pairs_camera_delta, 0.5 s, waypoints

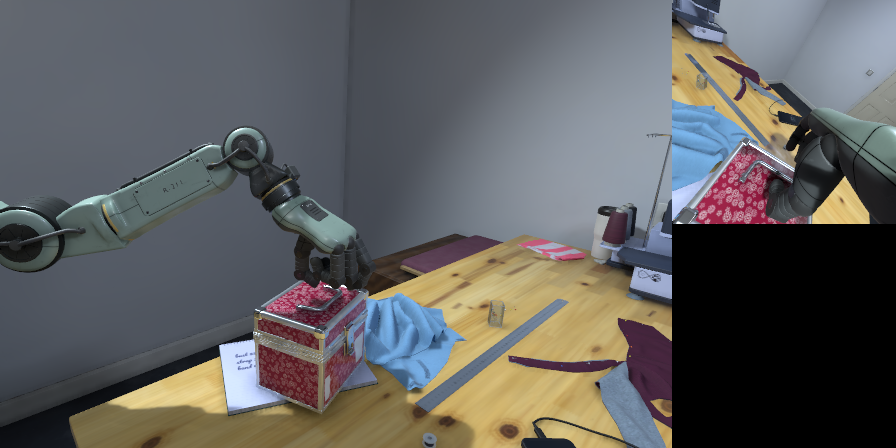R -4 107 683, 7 94 35, 89 10 -45, 32, tips 21 19 136, 22 88 131, 8 53 90, -14 48 80. Camera 484, 3 -96 -28

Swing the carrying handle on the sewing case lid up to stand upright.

position x=-2 y=+11 z=+3 rotation rx=+0.1 ry=-0.4 rz=-0.4 grip=-19 thumb thumb_x=+2 thumb_y=+13 thumb_z=-7 index index_x=+1 index_y=-11 index_z=+0 middle middle_x=+0 middle_y=+0 middle_z=+0 ring ring_x=+0 ring_y=+1 ring_z=+1
